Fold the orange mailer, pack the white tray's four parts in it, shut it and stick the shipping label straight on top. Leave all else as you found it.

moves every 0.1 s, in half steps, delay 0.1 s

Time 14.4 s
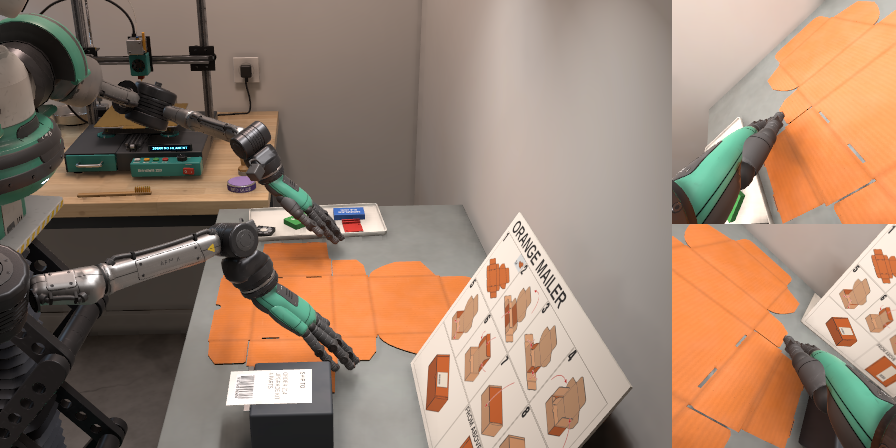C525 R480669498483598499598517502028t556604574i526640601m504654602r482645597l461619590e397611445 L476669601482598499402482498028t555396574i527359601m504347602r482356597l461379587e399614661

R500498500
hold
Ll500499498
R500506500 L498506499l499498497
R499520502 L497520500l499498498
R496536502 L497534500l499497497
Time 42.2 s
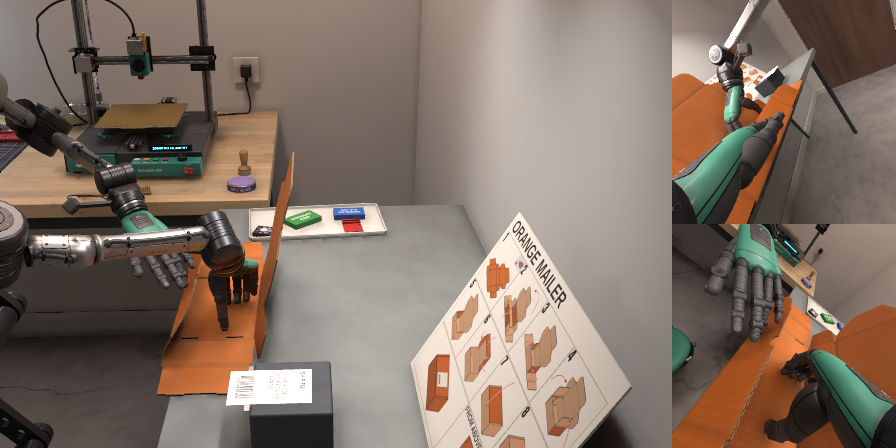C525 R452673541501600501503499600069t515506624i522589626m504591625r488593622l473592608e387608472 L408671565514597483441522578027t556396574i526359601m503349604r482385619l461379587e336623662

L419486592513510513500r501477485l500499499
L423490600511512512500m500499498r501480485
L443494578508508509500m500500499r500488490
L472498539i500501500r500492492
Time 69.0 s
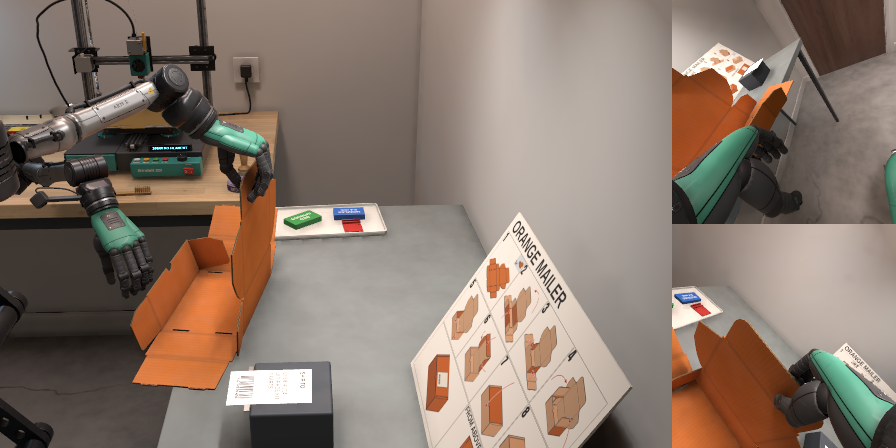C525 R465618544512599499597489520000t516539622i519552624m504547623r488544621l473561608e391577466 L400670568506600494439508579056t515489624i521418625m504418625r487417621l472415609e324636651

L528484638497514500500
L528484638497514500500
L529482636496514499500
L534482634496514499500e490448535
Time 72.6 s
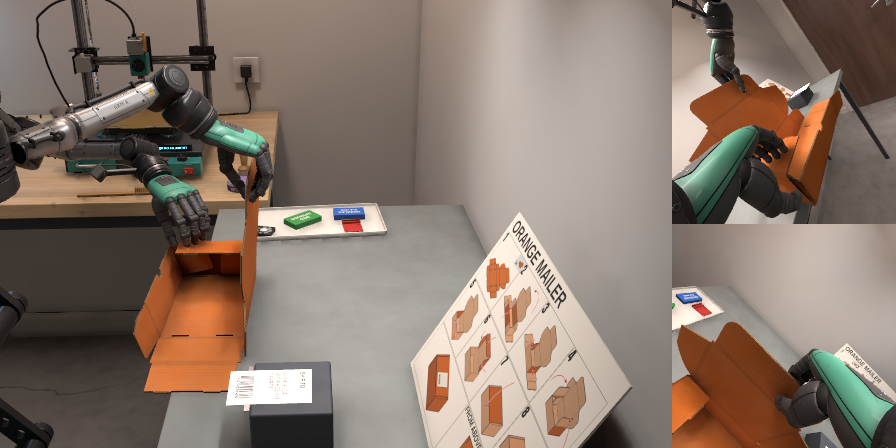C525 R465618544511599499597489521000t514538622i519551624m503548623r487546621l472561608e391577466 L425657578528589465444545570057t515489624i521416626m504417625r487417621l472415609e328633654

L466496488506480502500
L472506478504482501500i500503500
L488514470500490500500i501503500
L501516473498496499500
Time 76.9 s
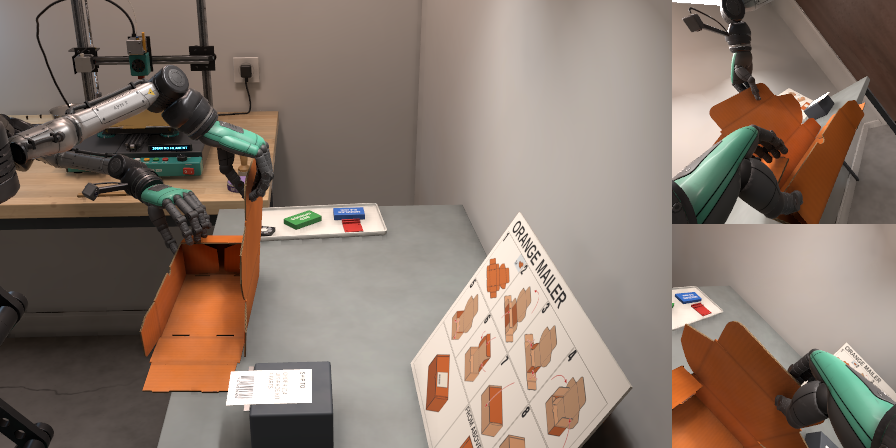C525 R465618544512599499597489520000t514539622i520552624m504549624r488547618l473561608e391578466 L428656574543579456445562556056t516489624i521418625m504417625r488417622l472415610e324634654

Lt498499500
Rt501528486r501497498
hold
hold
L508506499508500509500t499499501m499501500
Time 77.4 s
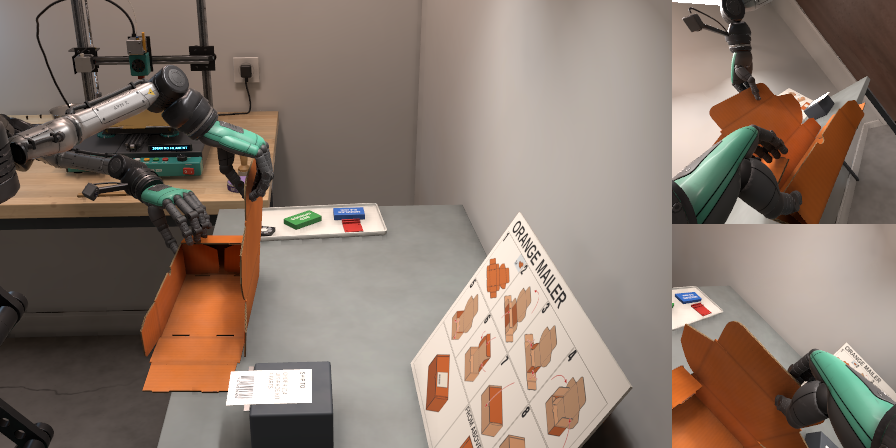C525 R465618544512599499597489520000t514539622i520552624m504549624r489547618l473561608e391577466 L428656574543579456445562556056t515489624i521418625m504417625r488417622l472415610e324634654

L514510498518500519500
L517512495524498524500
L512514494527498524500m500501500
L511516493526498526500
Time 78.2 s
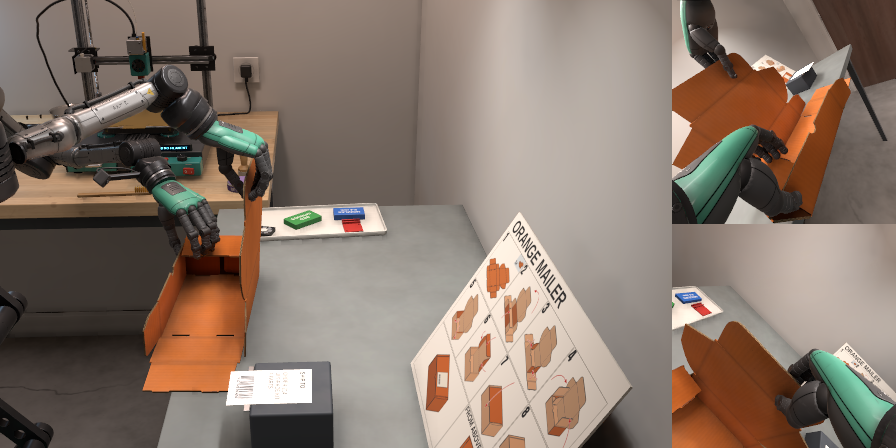C525 R464618544512599499597489520000t514539622i520552624m504549624r489547618l473561608e391578466 L430660573520596480432528568055t515489625i521418625m504419623r488417622l472415610e338636647

R506514499i501483492m501487492 Lt500499499m500499503
Ri503482491 Lm500498504
R506514499 L502530504m499498505
L502528504502500504500
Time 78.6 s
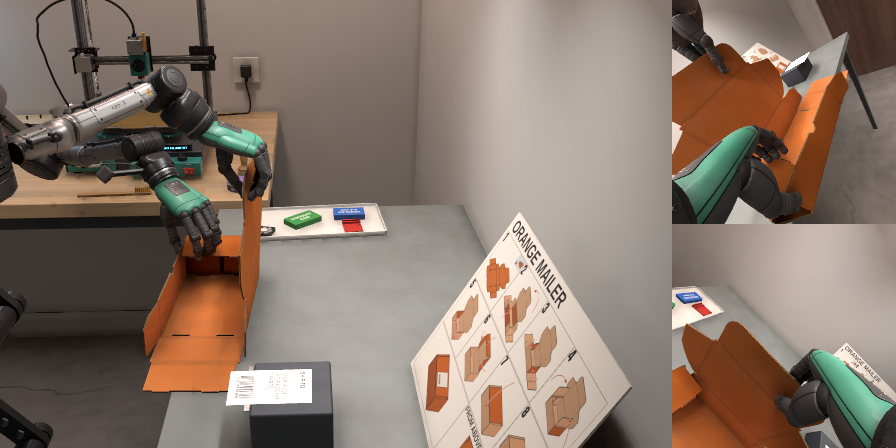C525 R464618544512599499597489520000t514539622i518552624m504549624r488547618l473561608e391578466 L431659572516598487430520568055t515489624i521418625m505420622r488417622l472415610e343636646

Ri501484492 L495520506500498490500m499497505
L490510510499500476500m499496506
L482506519496510473500t500499501m499496505
Ri502483491 L478500528493522479500m499498502
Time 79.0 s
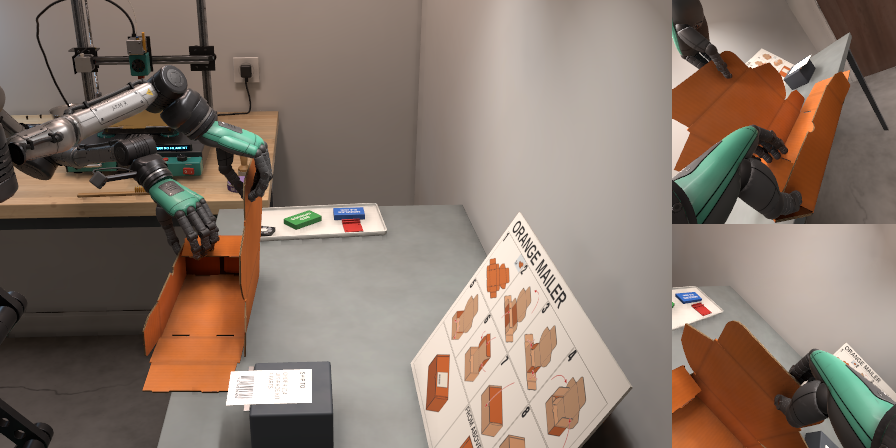C525 R465618544512599499597489520000t515539622i518552624m504549624r488547618l473561608e391578466 L429659573528595485433530568056t515488624i521418625m504416628r488417622l472415610e334636650

L477498535493532489500t500501500m500499500
L480500541494538495500m500502499
R500512500i501484492 L496502543496540499500m500503499e508454537
L512502540496544499500m501504498e522480510
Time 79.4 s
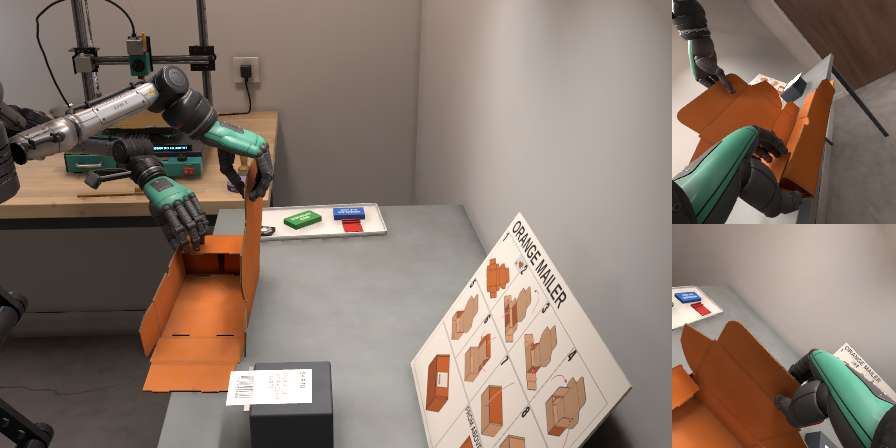C525 R465618544512599499597489520000t515539622i519552624m504549624r488547618l473561608e391577466 L425659580531592475453538580058t515489624i521418625m503414628r488417622l472415610e332625661

L528500525497546500500
Ri502482491 L541500510497544500500m501504498
L550500499499538502500
Ri501483492 L546500493499532502500m500502499
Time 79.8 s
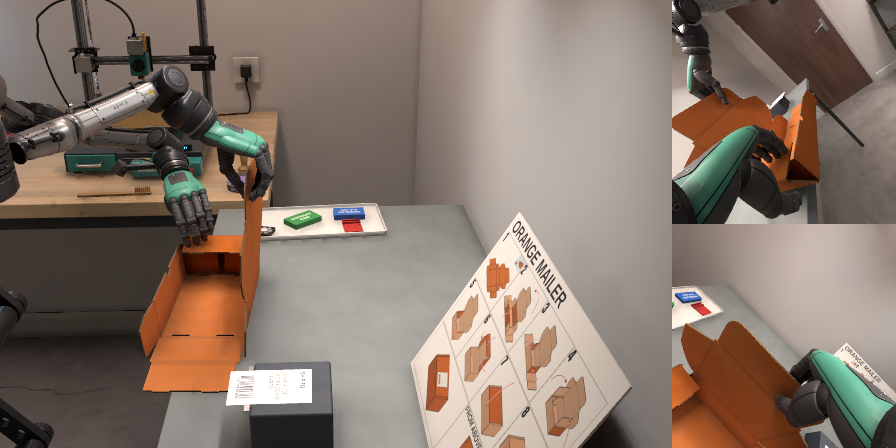C525 R465618544512599499597489520000t515539622i518552624m504549624r488547618l473561608e391577466 L429659584524591466476539589057t515489624i521417625m504417626r488417622l472415610e340626657

Rt501528486i499486494 L529500495500520500500
Ri498487495
Lm500499500
L502502501
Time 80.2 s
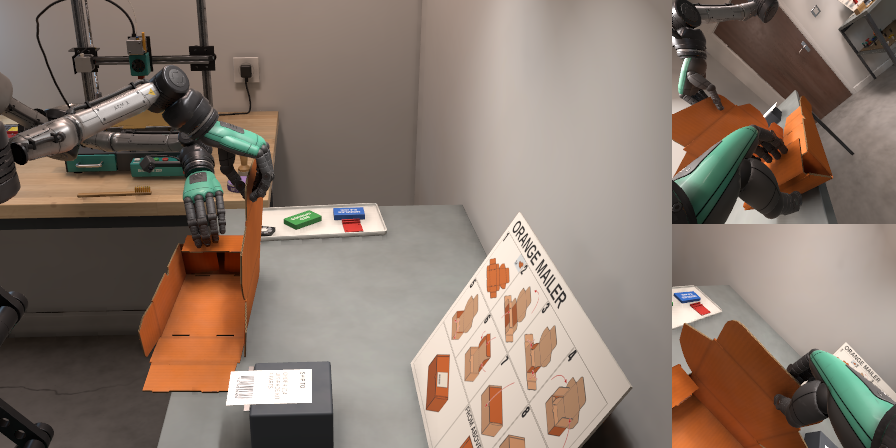C525 R465618544512599499597489520000t516539622i521552625m504549624r488547618l473561608e391577466 L435659583518591462490540591056t515489624i521417625m504419625r488417622l472415610e349628651

Rt500527486i499485492r500499499 Li501501500
L502502497502500501500
Ri497488494r500499500 L504504488507500501500
Rt499529485i493494497 L505506481514500501500i500502500
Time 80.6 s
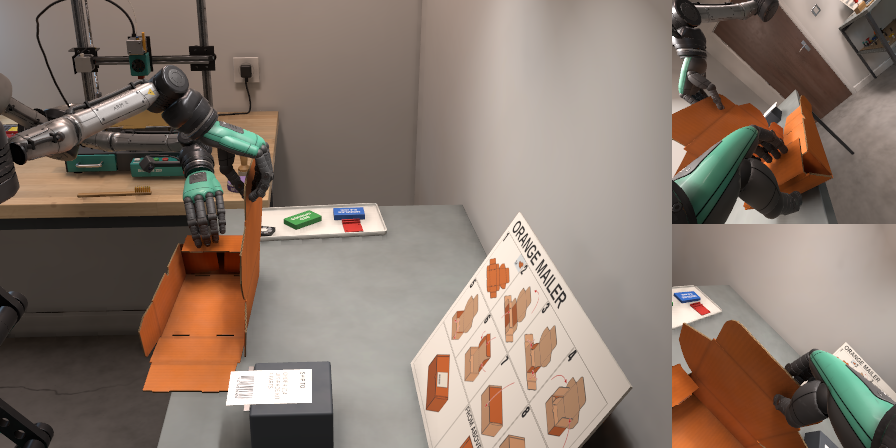C525 R465618543511599499597489520000t517538623i528552624m505548623r488547617l473561608e391577466 L435659583518591463490539592056t515489624i522417625m504418625r488417622l472415610e350627651

Rt499529486i494492496 L505508478517502501500
Rt500527487i497486494m501486491r501498499 L503508480519502502500
Rt500526488i498484493 L504510483523502503500i499502500
L502510484525500504500
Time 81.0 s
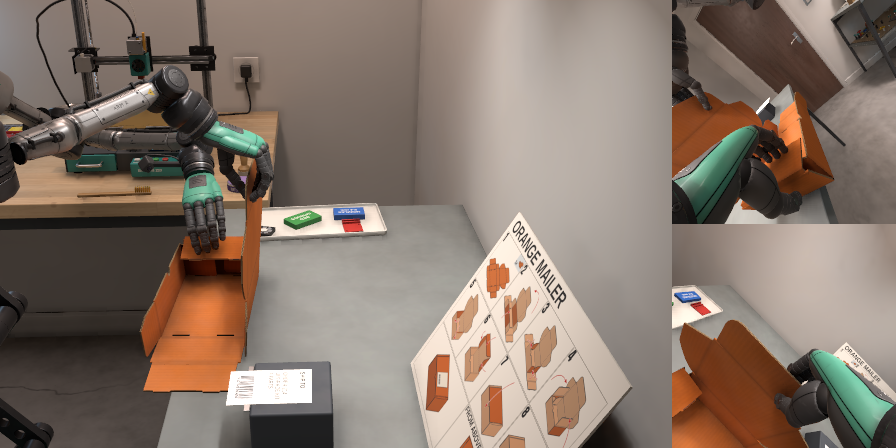C525 R465618544512599499597489520000t516540622i523554625m504550624r488548619l473561608e391577466 L436660579517595472491530595056t515489624i522417625m504418625r488417622l472415610e353626650

Rt500526487i496486494 L504510485526500503500m499500500
L504512485524502502500
L504514485524502502500m499501501
Ri497485493 L503518487523502503500i500502500
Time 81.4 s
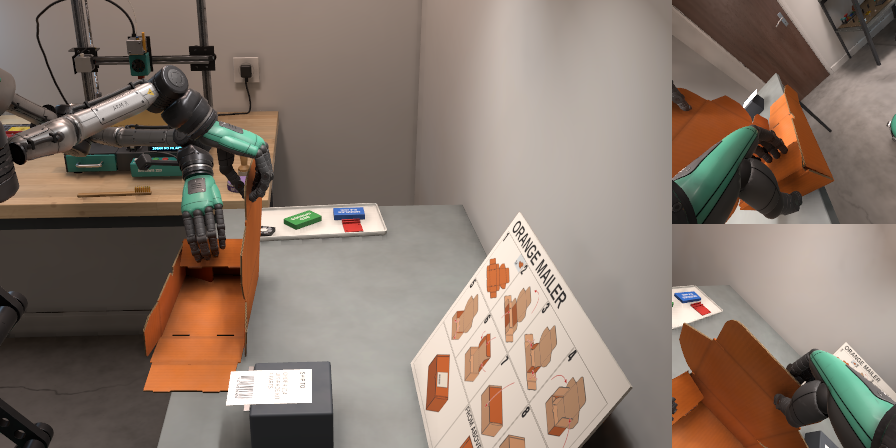C525 R465618544512599499597489520000t516540622i523553625m504549624r489548618l473561608e391578466 L436661576515598489491512599057t515489624i521417625m504417625r488417622l472415610e360624647

hold
L500518500m501500501
hold
Lt500499501
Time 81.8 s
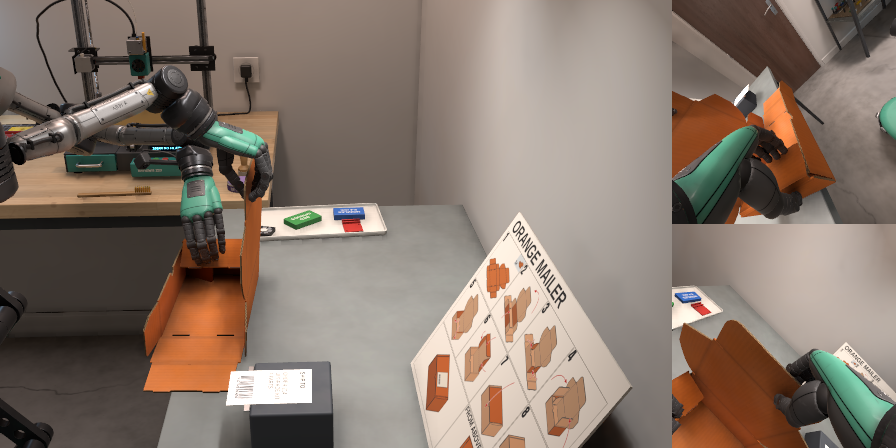C525 R465618544512599499597489520000t516539622i524553625m504549624r489547618l473561608e391578466 L436661574515599496492505600056t515490624i520418625m503418625r488417622l472415610e361623646

L499516504500500503500m501499501
L499512507489500501500
L499508507480500499500t501499500i501501501
L499502507476500498500
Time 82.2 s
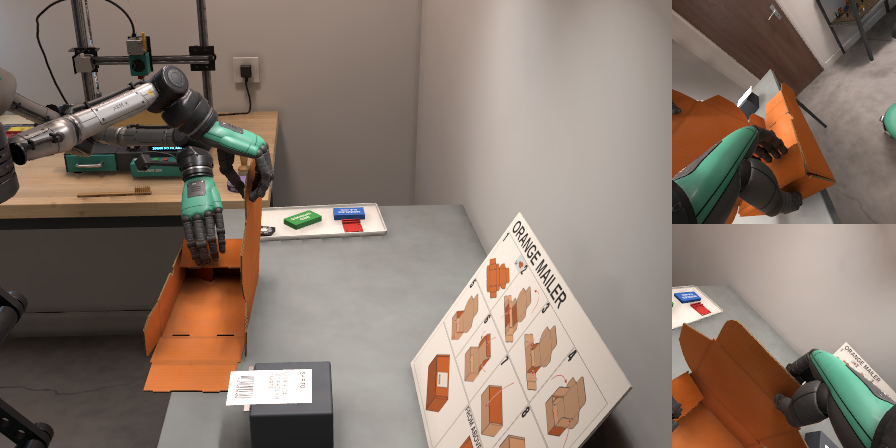C525 R465618544512599499597489520000t516539622i524553625m504549624r489547618l473561608e391578466 L436661575516598488492513599056t515489625i521418625m504417626r488417622l472415610e359624647

L499496502480500499500
R499512502 L499496494
L500498490m500500499
Lt500498499
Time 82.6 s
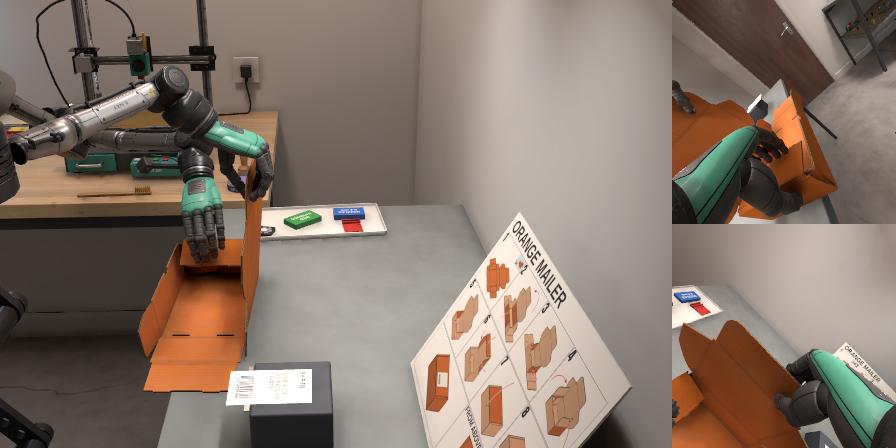C525 R465618544512599499597489520000t516539622i524553625m504549624r489547618l473561608e391577466 L436661574516597480492522597057t515490625i521418626m504417626r488417622l472415610e357626647

Ri495484492 Li500500499
hold
Lt501496500
Rt501526487i497483491
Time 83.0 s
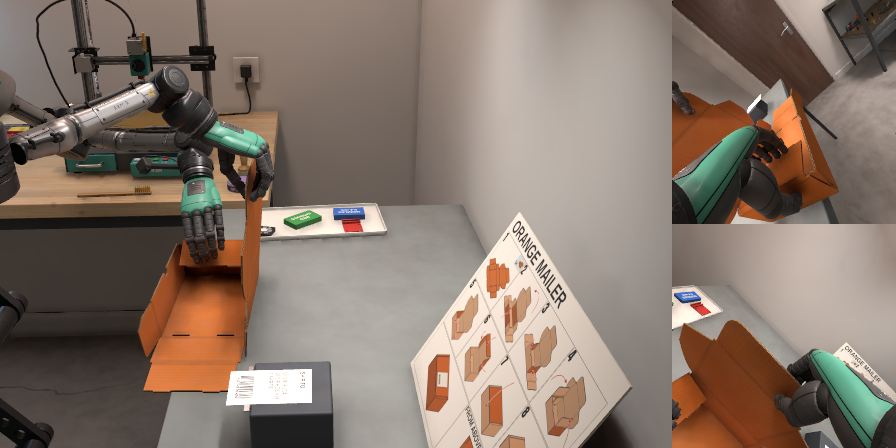C525 R465618544512599499597489520000t516540622i522553625m504549624r489548618l473561608e391577466 L436661574516597480492522597058t515490624i521418625m504417625r488417622l472415610e357626647

hold
Lt501496500
Ri495484492r500499499
Lt501495500
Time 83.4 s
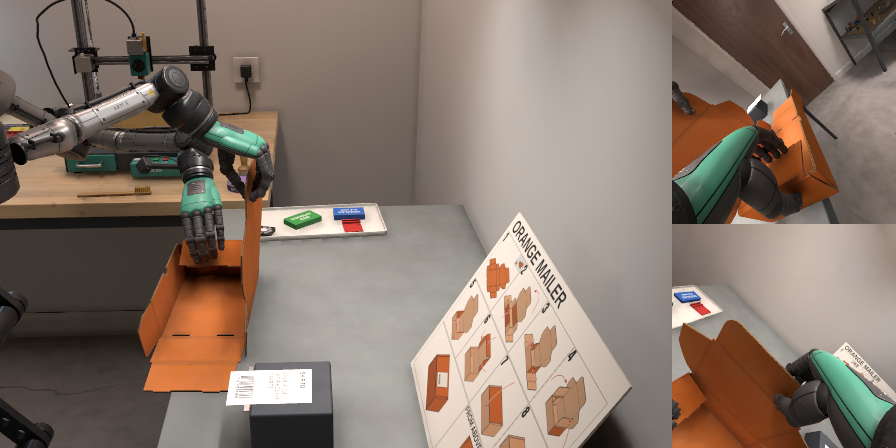C525 R465618544511599499597489520000t517539622i526552624m504548623r489547618l473561608e391577466 L436661574516597480492522597058t515490624i521417625m504417625r488417622l472415610e357626647

Ri493485493r500499500
Rt499529486i492487494r499503502
Ri495484492r500502501
R500512500t501526487i500482491r500499500 L501500498502500501500t500495500i499502500
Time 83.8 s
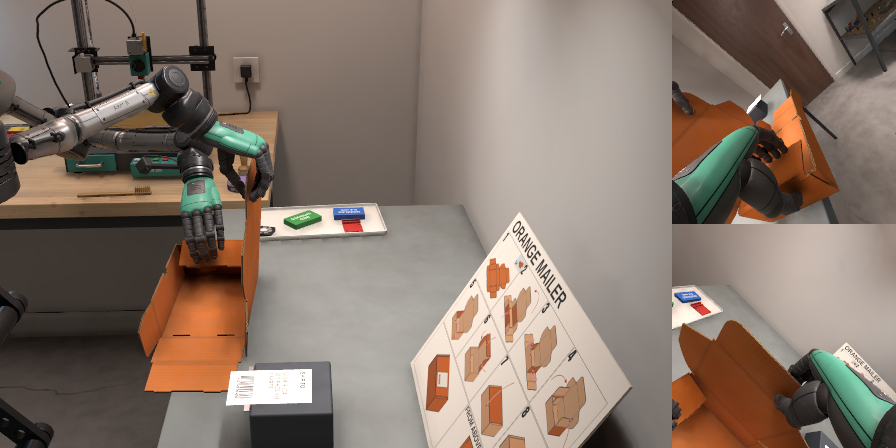C525 R465618544511599499597489520000t516539622i524552625m504549623r488549619l473561608e391577466 L436661574516597480492522597057t515489624i521417625m504417625r488417622l472415610e357626647

Ri495484491r500500501 L501502496507500503500i499502501
L502506497512500504500
Ri497483491r500499500 L504506495515502507500
L504508495517502508500t500494500
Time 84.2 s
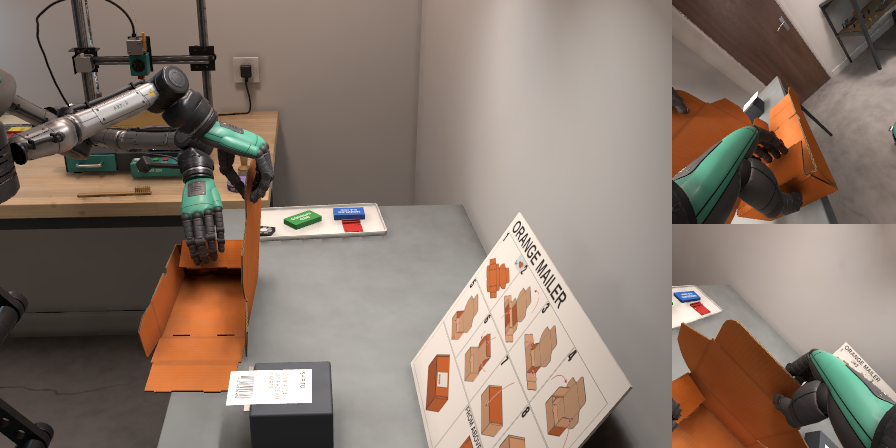C525 R465618544512599499597489520000t517539622i524552624m504549623r488549620l473561608e391578466 L436661574513598486492515599056t515489624i520419626m504417625r488417622l472415610e359625646

L504508495518500507500
L501508496516500505500i501499500
L501508496516500505500
L504508495515500507500
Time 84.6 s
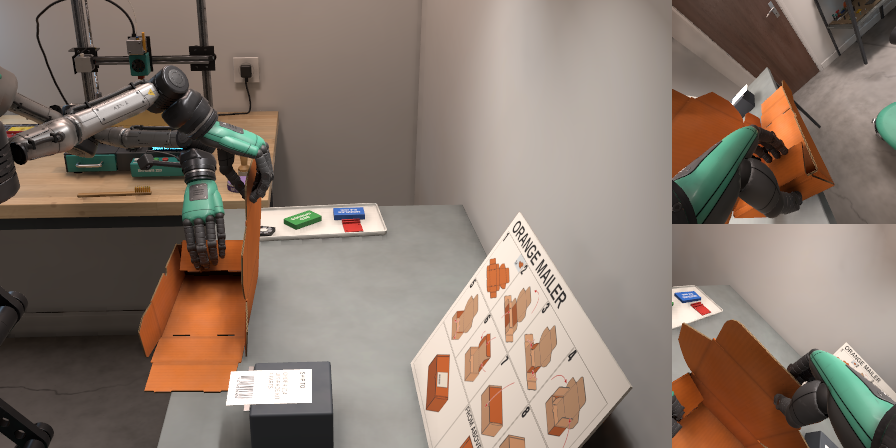C525 R465618544512599499597489520000t516539622i522552624m504549623r488548620l473561608e391578466 L436663573509600497492503600056t515489624i521419626m504417625r488417622l472415610e363623644

L502508497
Li500499499
Rt500526488i498482491r500498499 L501504498502500501500
hold
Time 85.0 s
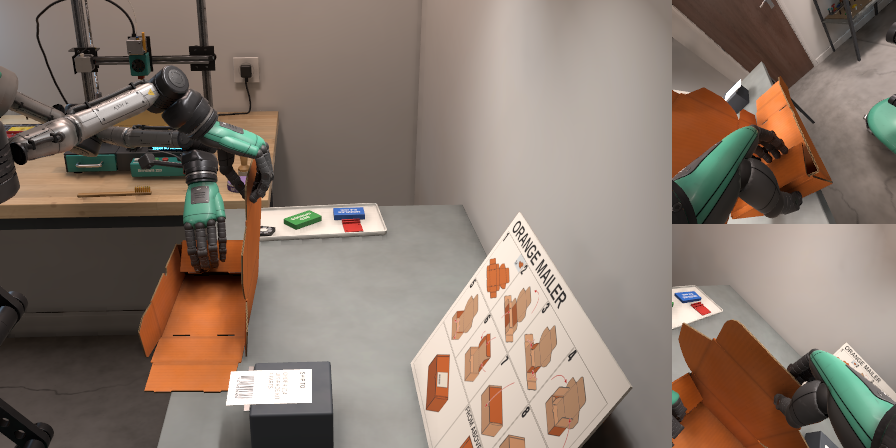C525 R465618544512599499597489520000t516539622i521552624m504549623r488548620l473561608e391578466 L436663573507600502492499600056t515489624i521418625m504417625r488417622l472415610e365622642

Lm499501500
Lt500497500i500504500m499500500r500503500l500502500
L507506503498504499500t500499500i500509500r500509500l500508500
L514508508497506495500i500512500r500512500l500510500
L522512510496508489500t500489499i500503500m500502500r500503500l500503499
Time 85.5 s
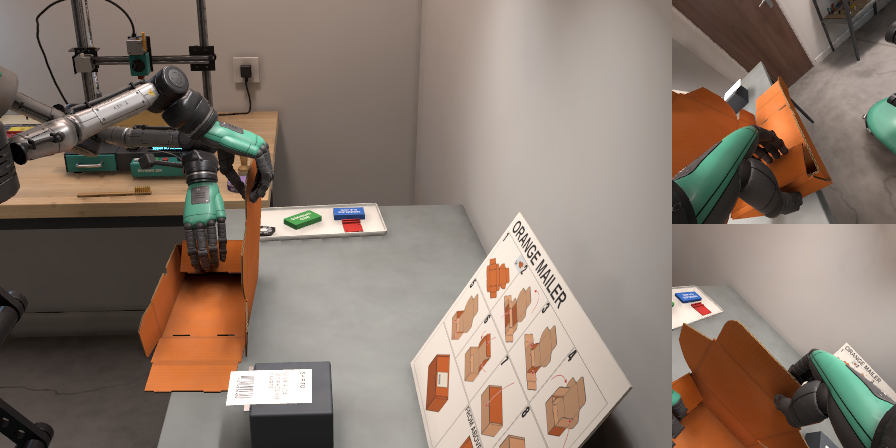C525 R465618544512599499597489520000t516539622i519552624m504549623r488548620l473561608e391578466 L436663573507600502493499600055t515489624i521421625m504417625r488421622l472419610e365622642

L528512510497508488500t500490499i499497500
L531512507500510484500t500489499i499498500m501504500r500499500l500499500
L531510507502510481500i500504500m501504500r500502500l500502500
Rt500526488r501497499 L529512505502508481500i500507500m500504500l500503500
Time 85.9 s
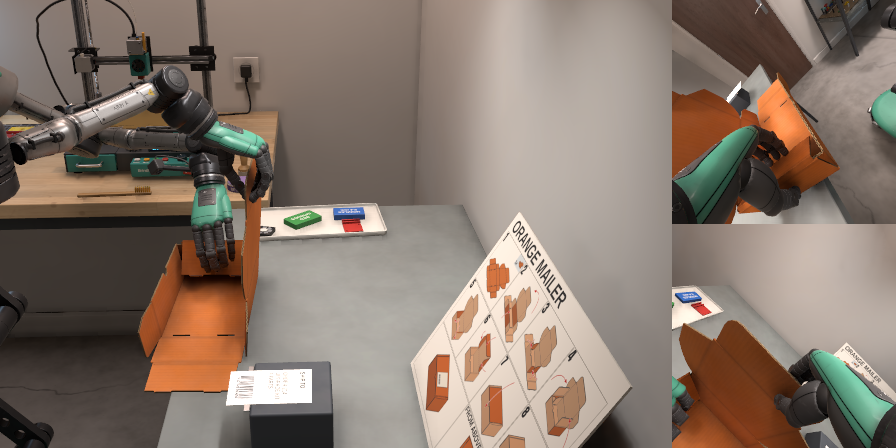C525 R465618544512599499597489520000t516539622i519552624m504549623r488548620l473561608e391578466 L442666575517598499500501600045t516481624i521422625m504420625r488425622l472422609e366623641

L526512506502506484500t499493499i500508499m500504499r500503500l500503500
L522512507502502484500t499492499i500508499m500504500r500503500l500503500
L516510505503500487500t499490499i500507499m500504500r500503500l500503500
L510508503502500491500t499490499i500506499m500504500r500503500l500503500
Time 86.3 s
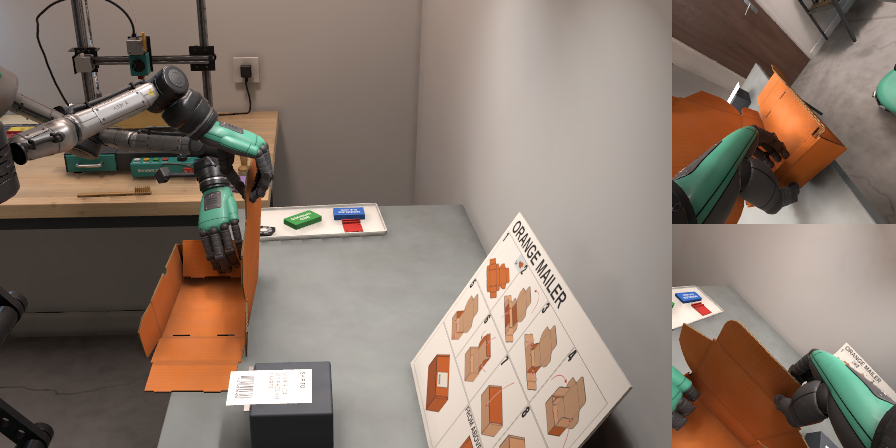C525 R465618544511599499597489520000t515539622i519552624m504549623r489547620l473561608e391578466 L447668577529596500503499600034t516476623i521429625m504425625r488429622l472426609e365623641

Lt499489498i499507499m500504499r500503500l500503500
Lt499489498i499508499m500504500r500503500l500503500
Lt499487497i499509498m500504499r500503500l500503500
Lt500486497i500510498m500504500r500503500l500503500
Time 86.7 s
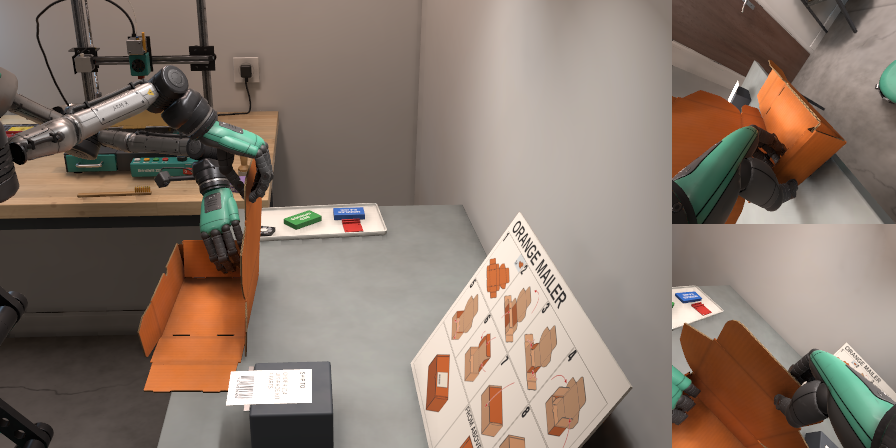C525 R465618544512599499597489520000t515539622i519552624m504549623r489547620l473561608e391578466 L448668577531595501503498600027t516473624i521432625m504430624r488433622l472430609e365623641

Lt500484496i500510498l500503500
L507504498501502498500t500483495i500511497m500503499r500502500
L508508499502504494500t500481495i499513497m500503499r500502500l500502500
Rt499525488r500497498 L510512500t500481494i499514496m500503499l500502500
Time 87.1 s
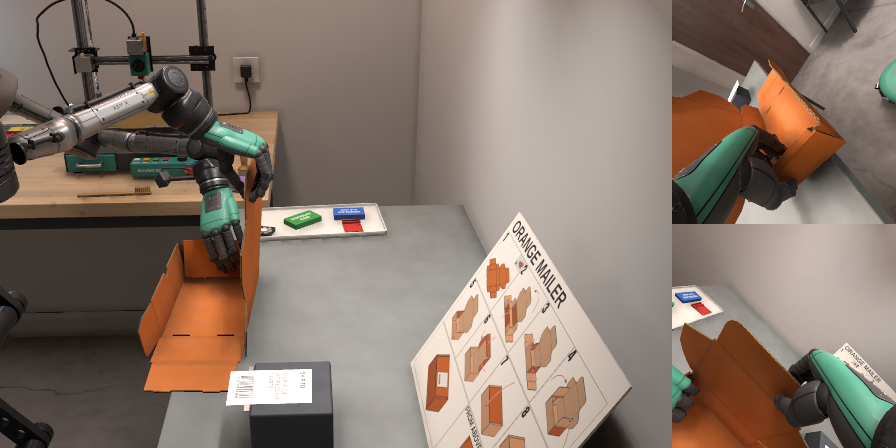C525 R465618544512599499597489520000t515539622i519552624m504549623r489547620l473561608e391578466 L448668577532595501503498600024t516472623i521433625m504434624r488435622l472433609e365623641

L506514502t500480494
L505516504t501479493i500515496m500503500r500501500
L503518505t501478493
L504522508t501478493i499516495m500504499
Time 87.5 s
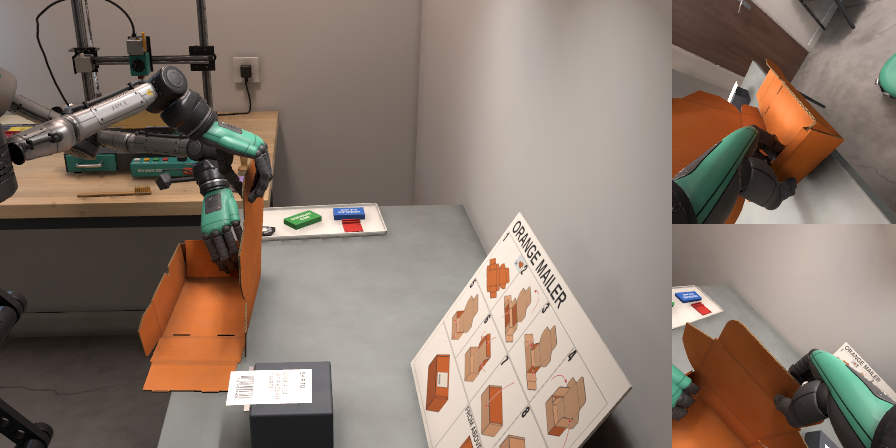C525 R464618544512599499597489520000t515539622i519552624m504549623r488547619l473561608e391578466 L449669578535594501504497600021t515470623i521433625m504435624r488437622l472435609e365624641

R504514501 L505524509
L504526511t501477492i499518494m500505498
L504528514t503475490i500516495
L506528515t504474490i500517495r500504499
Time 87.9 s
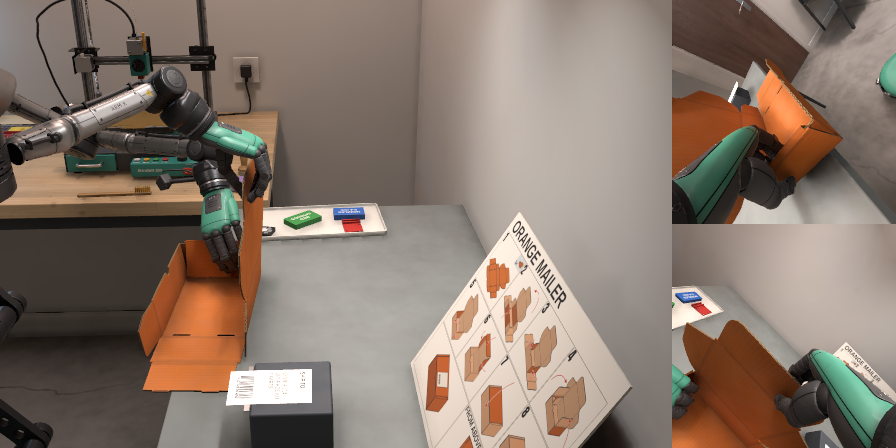C525 R464618544512599499597489520000t515539622i519552624m504549623r488547619l473561608e391578466 L449669578535594500505498600020t515469623i521433625m504435624r488437622l472435609e364624642

L505528517503500502500
L503530518t504474489i499519494
L505530519
L505528519t504473488i499521494m500508498
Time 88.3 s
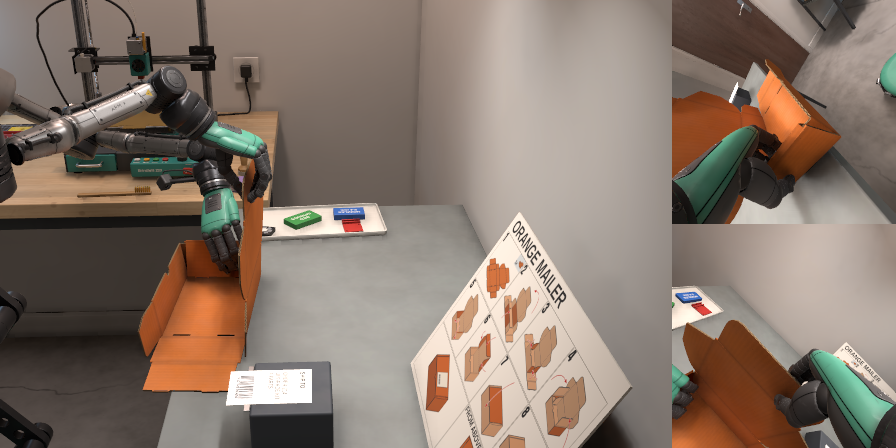C525 R464618544512599499597489520000t515539622i519552624m504549623r488547619l473561608e391578466 L449669579536593499505499600019t515466622i521431625m504433624r487437622l472435609e364624642

L505528519
Lt504472487i499523493
hold
Lt504471486i499524492m501510497r501506498
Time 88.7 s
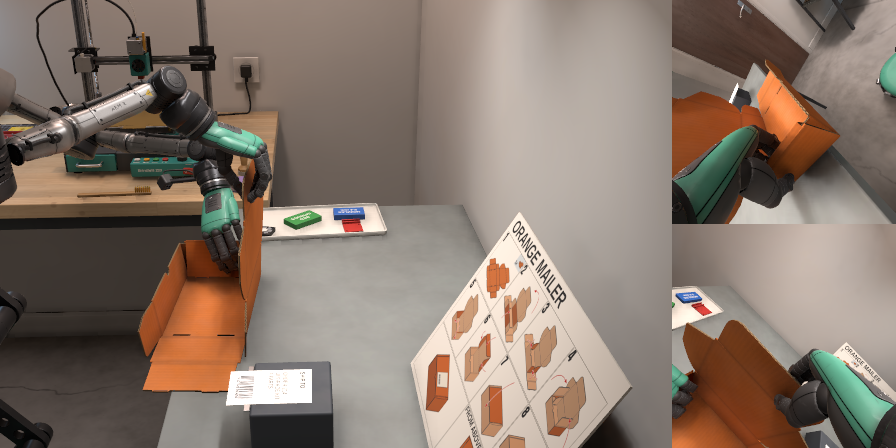C525 R464618544512599499597489520000t515539622i519552624m504549623r488547619l473561608e391578466 L449669579536593499506499600018t515464622i521430625m503432624r487436622l472435609e364624642

hold
hold
Rt498525488r501496498 L505524517
L505518517
L505512517
R504514501 L504508514
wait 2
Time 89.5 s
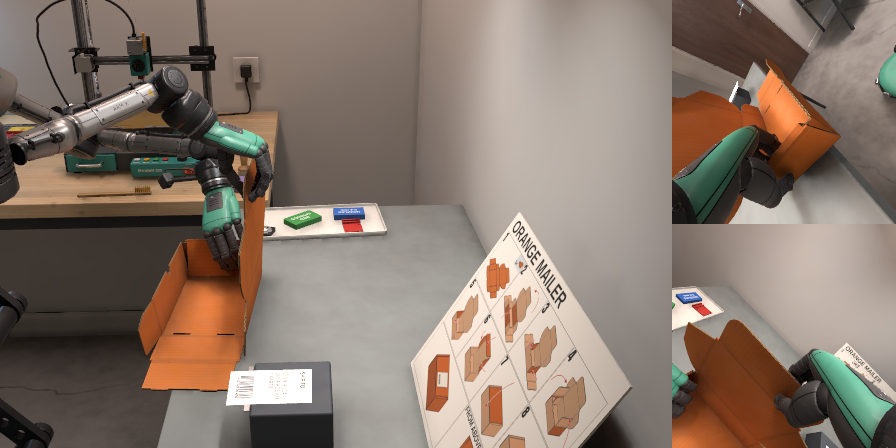C525 R465618544512599499597489521000t515539622i519552624m504549623r489546619l473561608e391578466 L450669580535594500506498600018t515465622i521431625m504432625r488435622l472435609e364624642

hold
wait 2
L507506503503502502500t502484494i500512497m500505498r500504499
L512504497503506502500t500499500i500501500m500501500r500501500
L512504494t500501500i500499500m500499500r500499500l500499500
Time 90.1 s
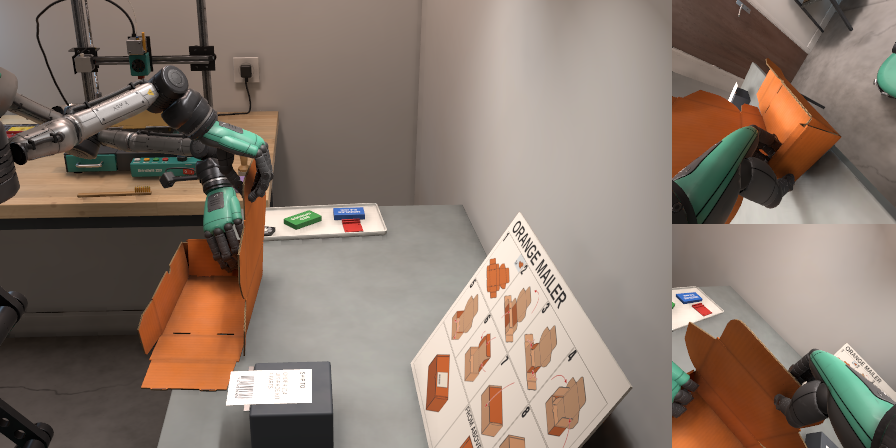C525 R465618544512599499597489520000t515539622i519552624m504549623r489546619l473561608e391578466 L450669580534594500508498600020t515467623i521430626m504432624r488436622l472435609e365623641

L506506492t500500499i500498500m500498500r500498500l500498500
L503510493t499500499i500498500m500497500r500497500l500497500
L502514494499500504500t499500499i500498500m500497500r500496500l500496500
L501516496501500506500t499506501i500497500m500495501r500492500l500492500
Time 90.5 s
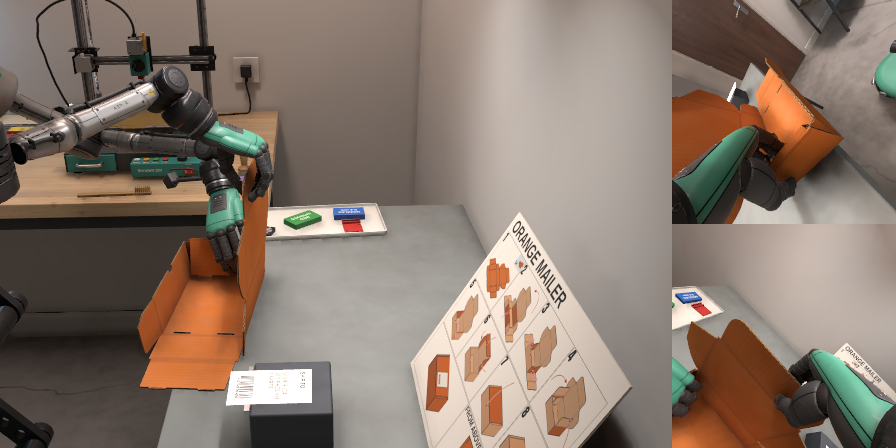C525 R465618544512599499597489520000t515539622i519552624m504548623r489546619l473561608e391578466 L451670579534594500508497600028t514471623i521427626m504429625r488432622l473432609e366623640

L501516498501500506500t500507501i500497499r500494499
L501514498t501508501r500497499
L500510500t501504501m501500500
Lt500501501m500501500
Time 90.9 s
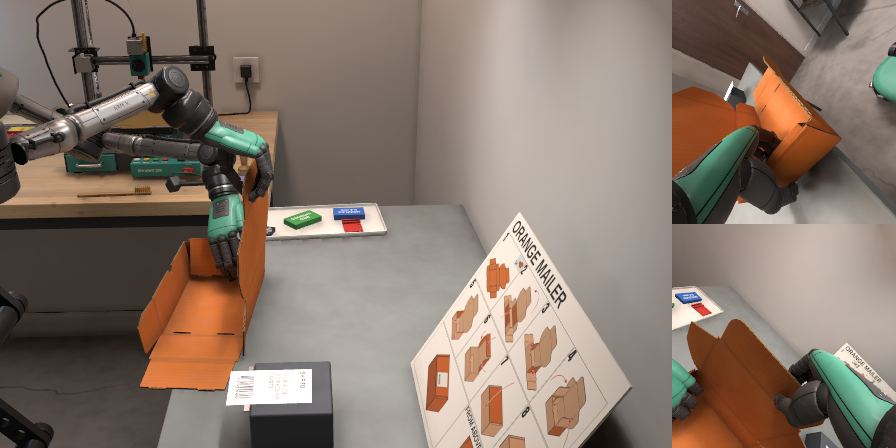C525 R465618544512599499597489520000t515539622i519552624m504548623r489546619l473561608e391578466 L451672578531595500508497600040t515479624i521424625m504425625r488427621l473425609e367624638

R500512497 L502502501i500502501
Lt500499500i500504501
hold
Lt500497500r500502500l500503500
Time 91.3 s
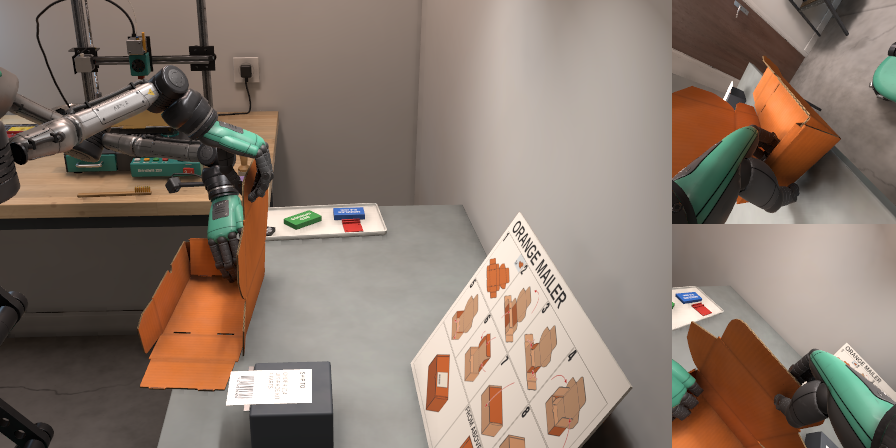C525 R465618544512599499597489520000t515539622i519552624m504548623r489546619l473561608e391578466 L451672578531595500508497600038t515479624i521426626m504425626r488427621l473425609e367624638

L506502499500502500500t500495500r500505500l500505500
L510500500500504500500l500505500
Lt500496500r500505500l500505500
L506500502502502501500t500496500r500502500l500505500
Lt501487497i499509498m500504499l500499500
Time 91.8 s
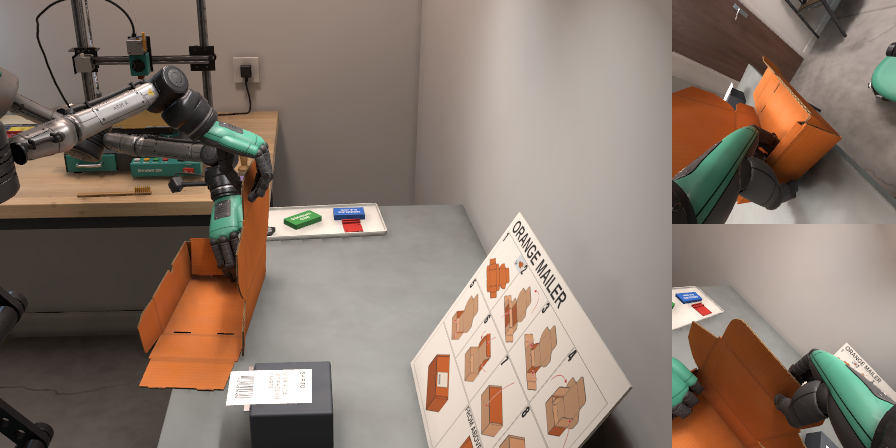C525 R465618544512599499597489520000t515539622i519552624m504548623r489546619l473561608e391578466 L452672578531595499510497599033t515474624i521426626m504426626r488431622l473431609e368623637

L503500502500500500500t503473490i499517495m500508497r500504499l500498500
L502500504t504463483i499523493m500511497r500506498
L502498504t504467484
R500512500 L502498501t503470486i499520494m501507499r500503499l500503500
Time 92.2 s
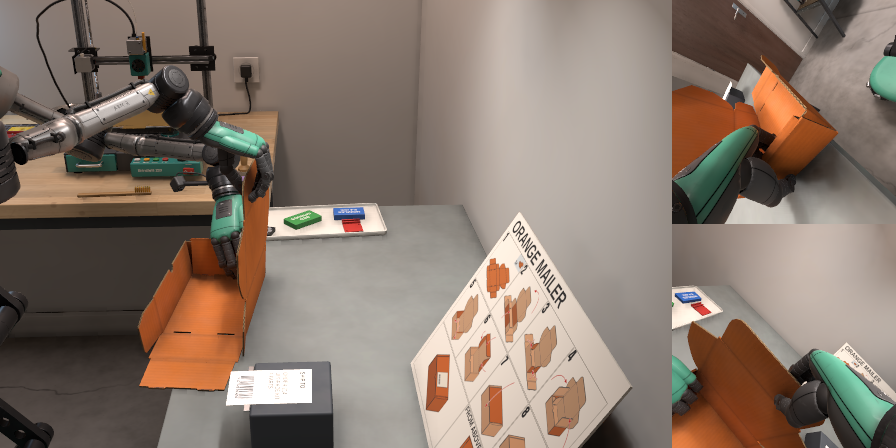C525 R465618544511599499597489520000t515539622i519552624m504548623r489546619l473561608e391578466 L452673580531595500510497599014t516463622i521434624m504434623r488436620l473431609e368623638

L500496503i500520493m501507498
L502496504t503471486i500521493m500507498r500502500l500504500
L501498506i499522492m500508497r500503500l500503500
L502498507t502472485m500509497l500503500e501492508
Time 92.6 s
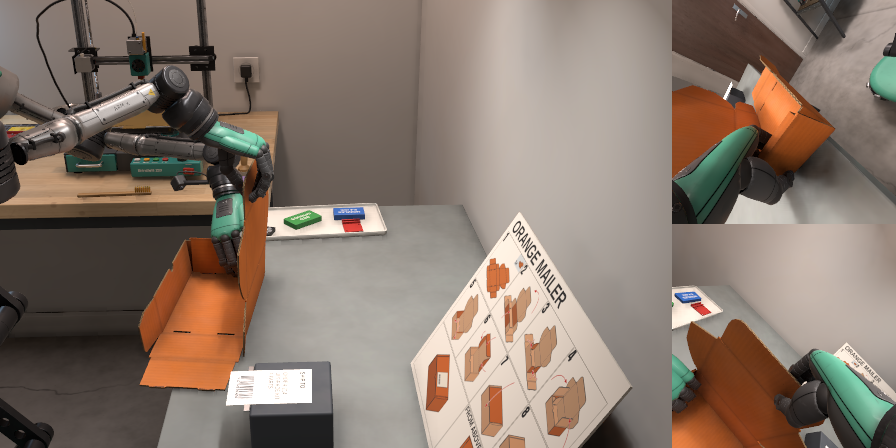C525 R465618544511599499597489520000t515539622i519552624m504548623r489546619l473561608e391578466 L453672581531595499511497599010t516461622i521435624m504436624r487437620l473435609e368623638

L501498508i499523492r501504499
L504498508
L501500506t503472486m500510496r501505499l500501500
Rm501487493r500496497
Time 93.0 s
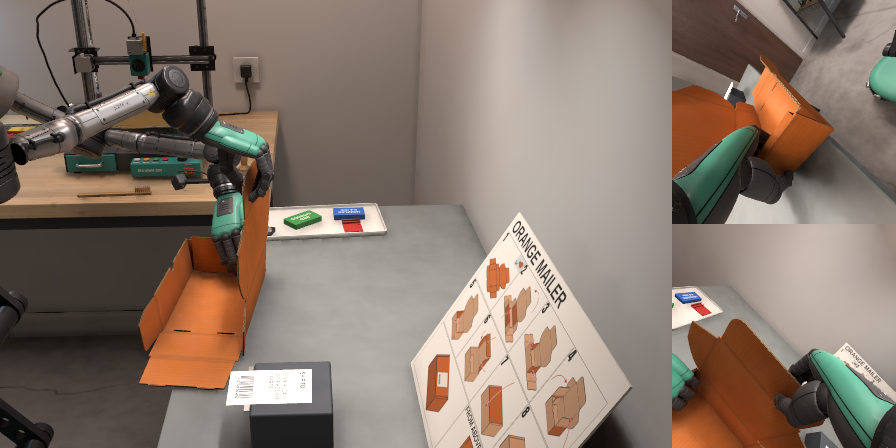C525 R465618544512599499597489520000t515539622i519552624m504548623r489546619l473561608e391578466 L453672581531595499511498599009t515460622i520436625m504436624r488438621l473437609e368622639

hold
Lt503471485i500523491m501511496r500505498l500502500
hold
Rm501487492r501497499
hold
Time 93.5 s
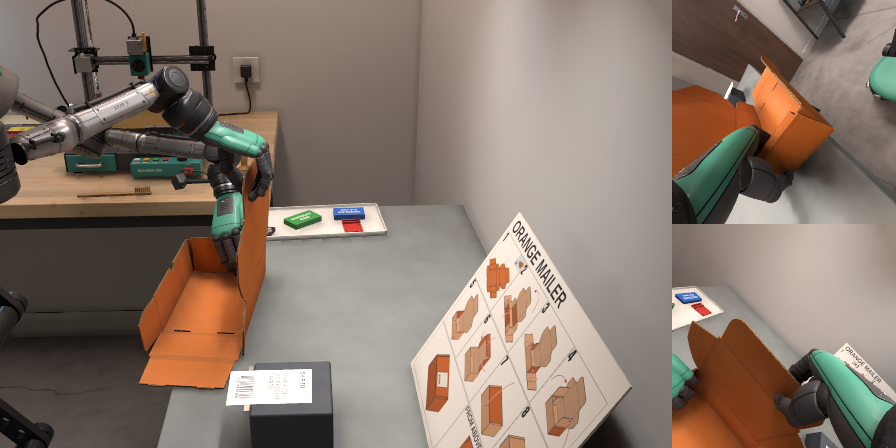C525 R465618544512599499597489520000t515539622i519552624m505548624r488545618l472561608e391578466 L453672582531595499511498599008t516460622i521437625m504437624r488438621l473439609e368622639

hold
L502502501501502480500t502474487i499519493
R500512497 L503502500501502460500t501479491i499516495m500508496r500504499
L500500500502502453500t501482493i499514496r500503499
